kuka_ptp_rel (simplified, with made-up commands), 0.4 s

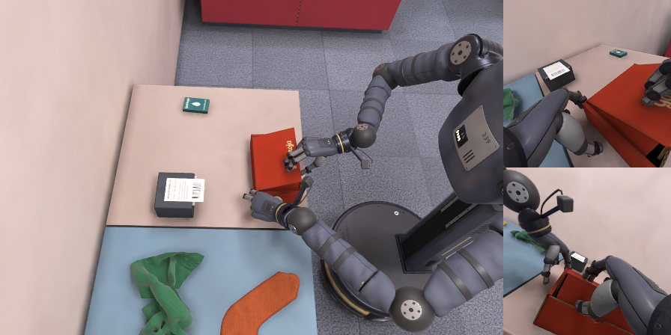R joints 20 35 -57 122 -27 -59 77, 511 -65 109, 56 23 -79, 82 1 58, 45, tips 14 16 125, 24 75 125, 7 76 125, -10 40 64, -22 39 58. L joints 58 30 -77 82 62 -35 39, 602 13 55, -11 -44 -89, -94 35 -6, 77, tips 15 0 124, 24 -91 126, 6 -93 126, -10 -40 66, -21 -39 60. Torso joints 718. Base. Camera 724 520 1134, -7 -50 -86, -100 3 6

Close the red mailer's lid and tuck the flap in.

R: PTP_REL {A1 3.58, A2 -0.47, A3 1.25, A4 1.68, A5 15.89, A6 -7.67, A7 -5.63}
R: GRIP(63.2)
R: SET_thumb({thumb_x 0.0, thumb_y -6.4, thumb_z 0.0})
R: SET_index({index_x 0.0, index_y 6.1, index_z 0.0})
R: SET_middle({middle_x -0.8, middle_y 11.7, middle_z 0.1})
R: SET_ring({ring_x 0.1, ring_y -0.1, ring_z 1.9})
R: SET_little({little_x 0.8, little_y 0.0, little_z 0.9})
L: PTP_REL {A1 3.10, A2 -0.41, A3 0.68, A4 -2.05, A5 4.22, A6 0.03, A7 -5.90}
L: GRIP(54.7)
L: SET_thumb({thumb_x 0.0, thumb_y -17.5, thumb_z -0.7})
L: SET_index({index_x -0.1, index_y -4.4, index_z -0.2})
L: SET_middle({middle_x -0.1, middle_y 16.8, middle_z 0.1})
